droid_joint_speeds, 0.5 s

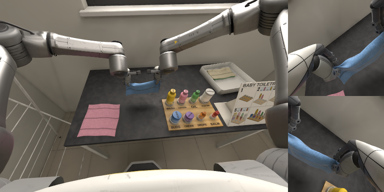R joints 103 48 -113 103 -118 48 -89, 621 -123 197, -6 0 -100, 100 2 -6, 3, tips 18 44 132, 25 63 135, 7 64 135, -11 59 131. L joints 89 44 -92 101 -122 66 -93, 617 64 196, -6 0 -100, -100 -1 6, 5, tips 18 -44 132, 24 -65 135, 7 -66 135, -11 -61 131. Torso joints 799. Base. Head -4 52. Camera 132 -5 691, 61 -4 -79, -7 -100 0

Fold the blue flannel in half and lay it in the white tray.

[-0.05, 0.10, -0.05, -0.37, 0.45, -0.24, -0.72, 1.00, 0.000, 0.000, 0.000, 0.000, 0.000, 0.000, 0.000, 0.000, 0.000, 0.000, 0.000, 0.000, 0.02, -0.24, 0.06, -0.47, 0.24, -0.01, -0.25, 1.00, 0.000, 0.000, 0.000, 0.000, 0.000, 0.000, 0.000, 0.000, 0.000, 0.000, 0.000, 0.000, 0.001, 0.000, 0.000, 0.000, 0.00, 0.00]
